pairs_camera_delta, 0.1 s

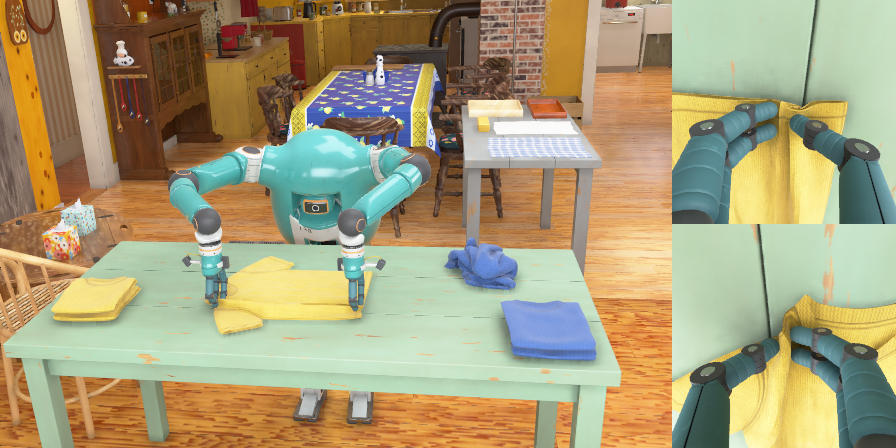R -328 211 1931, 4 93 36, 15 -37 92, 9, tips 0 -13 143, 12 14 144, -12 14 144. L 52 214 1874, 5 93 36, -15 37 -92, 11, tips 0 14 143, 12 -14 145, -12 -14 145. Base. Camera 1661, -4 -93 -35

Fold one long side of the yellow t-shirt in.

R: position x=-1 y=+3 z=+1 rotation rx=+0.1 ry=+0.0 rz=+0.0 grip=-9 thumb thumb_x=+0 thumb_y=+11 thumb_z=-4 index index_x=+0 index_y=-9 index_z=-3 middle middle_x=+0 middle_y=-9 middle_z=-3 | L: position x=+1 y=+4 z=+1 rotation rx=+0.1 ry=+0.0 rz=-0.1 grip=-11 thumb thumb_x=+0 thumb_y=-13 thumb_z=-5 index index_x=+0 index_y=+11 index_z=-3 middle middle_x=+0 middle_y=+11 middle_z=-3 | base forward=+0 left=+0 turn_left=+0.0
